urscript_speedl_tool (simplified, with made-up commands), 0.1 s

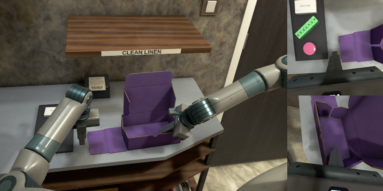R 127 808 848, -44 81 39, 12 -37 92, 0. L -191 792 767, -6 98 20, 97 1 25, 0. Base. Camera 827, 4 59 81, 100 -6 0

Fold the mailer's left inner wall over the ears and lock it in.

right: speedl(in_tool([0.000, 0.000, 0.000, 0.00, 0.00, 0.00]), a=5)
right: rq_move(255)
left: speedl(in_tool([0.003, 0.004, 0.006, 0.00, 0.00, 0.00]), a=5)
left: rq_move(255)
set_base([0.000, 0.000, 0.00])
